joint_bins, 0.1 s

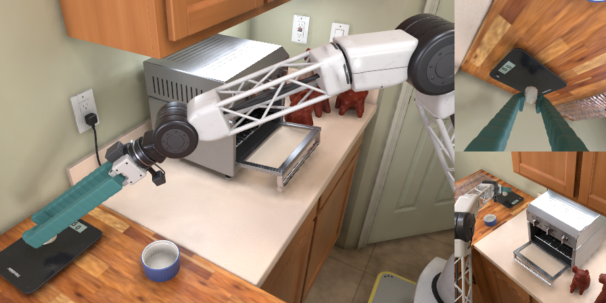R joints -38 29 82 1 15 -1, 1014 743 1013, 64 50 -59, -62 79 0, 33. Torso joints 181. Camera 316 1033 1641, 45 -70 -56, -84 -54 0

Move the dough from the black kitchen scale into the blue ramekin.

128 128 128 128 128 128 47 128
